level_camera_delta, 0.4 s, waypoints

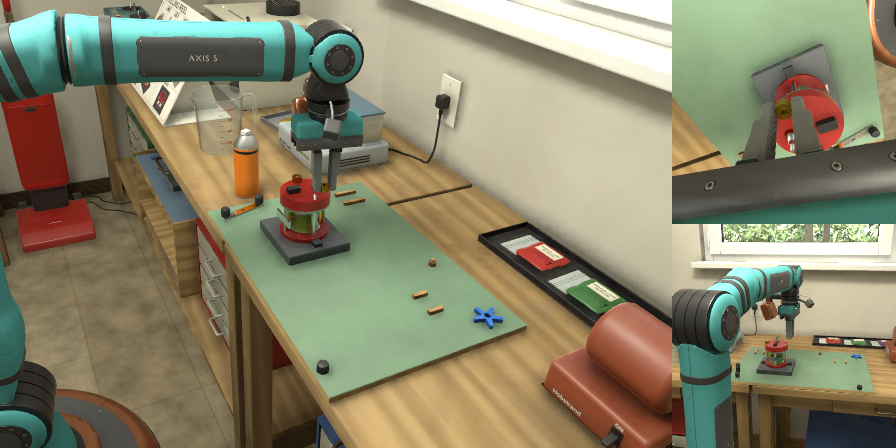R 7 464 897, 0 100 0, -95 0 -31, 16. Camera 621, 3 52 85, 100 -6 0

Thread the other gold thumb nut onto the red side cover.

R485507509501491500484
